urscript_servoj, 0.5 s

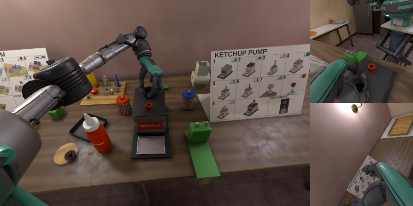R joints 81 72 -12 115 91 -90 109, 421 -266 585, 45 82 -37, 79 -55 -26, 96, tips 15 -12 123, 21 106 124, 4 106 125, -13 107 122, -28 104 102. L joints 81 30 -67 43 113 -115 -75, 500 232 159, -47 7 -88, 24 97 -5, 32, tips 15 -23 124, 24 -66 125, 7 -74 124, -10 -43 56, -22 -42 51. Torso joints 262. Base. Head 22 39. Camera 125 31 518, 65 29 -70, 37 -93 -4
servoj([1.4192, 1.2493, -0.2108, 2.0113, 1.5867, -1.5768, 1.8962]) # right
rq_move(0) # right
set_thumb([0.015, -0.012, 0.123]) # right
set_index([0.021, 0.106, 0.124]) # right
set_middle([0.004, 0.106, 0.125]) # right
set_ring([-0.013, 0.107, 0.122]) # right
set_little([-0.028, 0.104, 0.102]) # right
servoj([1.4170, 0.5285, -1.1696, 0.7455, 1.9643, -2.0143, -1.3127]) # left
rq_move(170) # left
set_thumb([0.015, -0.023, 0.124]) # left
set_index([0.024, -0.066, 0.125]) # left
set_middle([0.007, -0.074, 0.124]) # left
set_ring([-0.010, -0.043, 0.056]) # left
set_little([-0.022, -0.042, 0.051]) # left
set_torso([0.262])
set_base([0.000, 0.000, 0.0000])
set_head([0.3860, 0.6817])

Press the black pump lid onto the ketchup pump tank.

servoj([1.4310, 1.2384, -0.2228, 2.0077, 1.5776, -1.5818, 1.8980]) # right
servoj([1.3993, 0.5137, -1.1755, 0.7071, 1.9441, -2.0053, -1.3496]) # left
rq_move(211) # left
set_thumb([0.017, -0.053, 0.114]) # left
set_index([0.022, -0.058, 0.122]) # left
set_middle([0.006, -0.054, 0.118]) # left
set_base([0.000, 0.000, -0.0003])
